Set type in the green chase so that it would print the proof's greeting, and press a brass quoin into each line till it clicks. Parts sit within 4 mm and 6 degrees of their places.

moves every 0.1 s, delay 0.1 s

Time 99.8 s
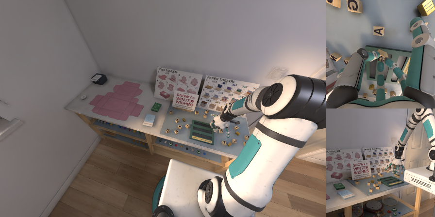C552 R601689353504599511413508451019t500483646i595469641m511517647r492512644l399467639e573546289

R492505515501473496500i500500501l503501502
R496504508501485498500
R498502502500493500500
R500500500500498500500r500500501l501500500
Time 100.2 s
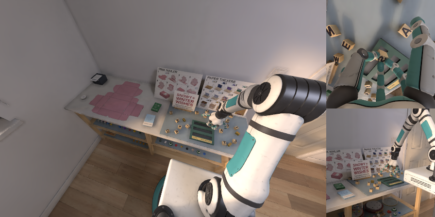C552 R597692360504599513442513419018t500483646i596469642m511517647r492512644l403469641e572549294

Rt500502499i502499498m498495497r499501501l498499499
Ri504499497l496499498
Ri505498497l496499497
Rl497499498
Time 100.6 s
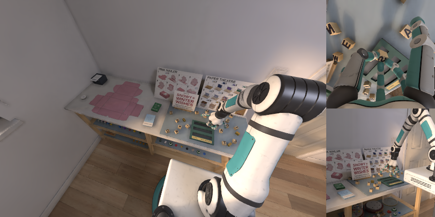C552 R597692361504599513444513418019t500483646i597469641m511516647r491512645l402468641e572549294

hold
R501499498
hold
hold
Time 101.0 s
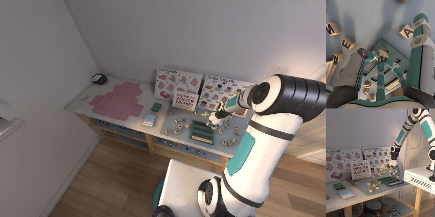C552 R597692360504599513444513418019t500482646i601467639m511516647r491513645l399467639e572549294

hold
R500497502499502502500
R499494506498506504500
R499493514494512508500
R498494522490518511500
